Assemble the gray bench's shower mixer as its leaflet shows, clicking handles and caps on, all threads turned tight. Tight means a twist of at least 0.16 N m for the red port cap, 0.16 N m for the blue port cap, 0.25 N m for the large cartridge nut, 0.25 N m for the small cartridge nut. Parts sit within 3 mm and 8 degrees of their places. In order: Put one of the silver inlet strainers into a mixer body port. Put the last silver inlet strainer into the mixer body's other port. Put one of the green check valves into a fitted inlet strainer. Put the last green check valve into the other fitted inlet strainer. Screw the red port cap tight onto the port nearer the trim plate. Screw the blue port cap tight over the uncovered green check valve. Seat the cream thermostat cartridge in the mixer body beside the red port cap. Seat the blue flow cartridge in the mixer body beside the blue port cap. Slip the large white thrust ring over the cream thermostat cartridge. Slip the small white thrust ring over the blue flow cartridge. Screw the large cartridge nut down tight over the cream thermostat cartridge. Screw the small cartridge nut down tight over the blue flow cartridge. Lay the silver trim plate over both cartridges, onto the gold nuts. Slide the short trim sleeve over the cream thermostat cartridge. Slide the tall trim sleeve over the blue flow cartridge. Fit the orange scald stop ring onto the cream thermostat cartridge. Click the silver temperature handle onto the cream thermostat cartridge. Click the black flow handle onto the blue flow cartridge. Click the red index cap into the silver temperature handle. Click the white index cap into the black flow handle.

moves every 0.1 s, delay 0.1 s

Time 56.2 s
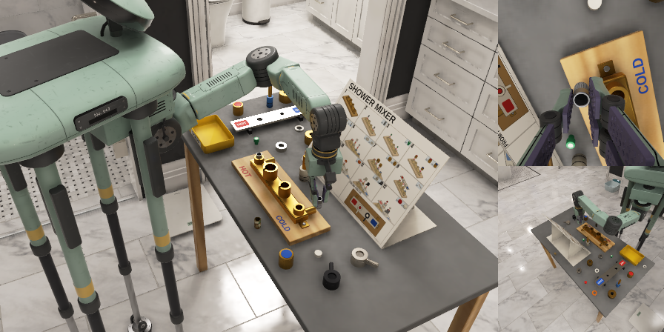C540 R545723493501600500400501491016e512674575

R471499507500507501500
R484511503
R493515501500501501500
R498512500
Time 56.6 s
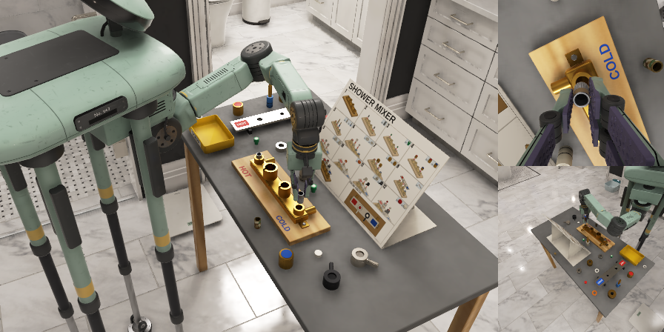C540 R535723495501600500400501499016e508672581

hold
hold
hold
R501501500
R501504500
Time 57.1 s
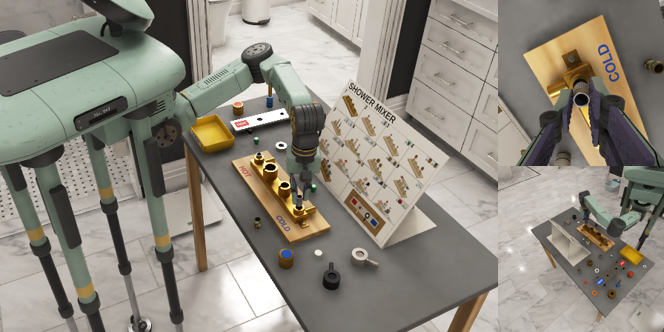C540 R535725495500600500400500499016e509674581

R501506500
R500506500
R500506500
R500506500
